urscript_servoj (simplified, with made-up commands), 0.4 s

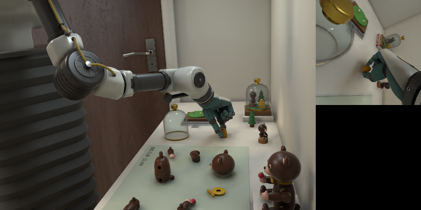R joints -7 31 89 27 -41 -25, 421 -449 19, 12 -32 -94, 94 34 1, 9, tips 15 29 125, 15 63 126, 7 43 74, -10 40 66, -22 39 59. Torso joints 441. Base. Camera -344 -1028 371, 64 73 -25, 73 -67 -9
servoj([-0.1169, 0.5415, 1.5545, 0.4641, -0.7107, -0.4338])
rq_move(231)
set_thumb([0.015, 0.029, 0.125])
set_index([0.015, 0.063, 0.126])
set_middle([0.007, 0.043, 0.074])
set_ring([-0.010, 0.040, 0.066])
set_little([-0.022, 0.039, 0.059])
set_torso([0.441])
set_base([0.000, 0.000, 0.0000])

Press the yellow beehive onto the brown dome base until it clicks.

rq_move(255)
set_thumb([0.016, 0.046, 0.119])
set_index([0.017, 0.048, 0.120])
set_middle([0.007, 0.043, 0.071])
set_ring([-0.010, 0.040, 0.063])
set_little([-0.021, 0.040, 0.057])
